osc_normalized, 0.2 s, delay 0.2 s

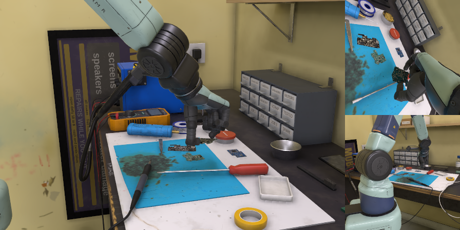R 376 375 73, 13 -2 -99, 18 98 1, 24, tips 16 20 107, 17 73 108, 6 44 64, -10 42 58, -22 41 52. Camera 708 -296 357, -50 82 -28, 85 52 -1

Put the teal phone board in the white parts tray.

[0.256, 0.008, -0.048, 0.034, 0.006, 0.139, 0.82, 0.000, 0.000, 0.000, 0.000, 0.000, 0.000, 0.000, 0.000, 0.000, 0.000, 0.000, 0.000, 0.000, 0.000, 0.000]
